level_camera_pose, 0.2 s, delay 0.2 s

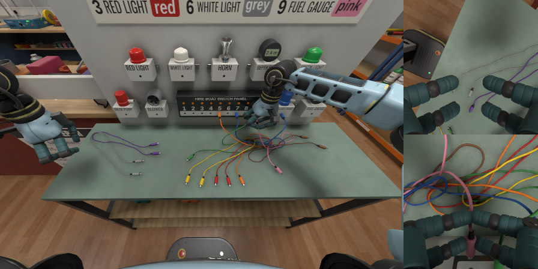R 230 397 398, 0 100 2, -100 0 -1, 0, tips 19 -6 109, 19 7 109, -19 11 109, -19 -11 108. L -382 328 230, 0 100 -1, -48 0 88, 25, tips 19 20 109, 19 -21 109, -19 -21 109, -19 21 109. Base. Head 0 48. Camera 503, 0 75 67, 100 0 0
R558599350500600502400500499000t500500500i500500500m500500500r500500500 L405582307500600499452500588025t500500500i500500500m500500500r500500500 B500500500 E500500

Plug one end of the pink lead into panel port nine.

R558600350500600503400500499000t500507494i500488490m500488492r500511492 L405582307500600500452500588025i500500501m500500501r500500501
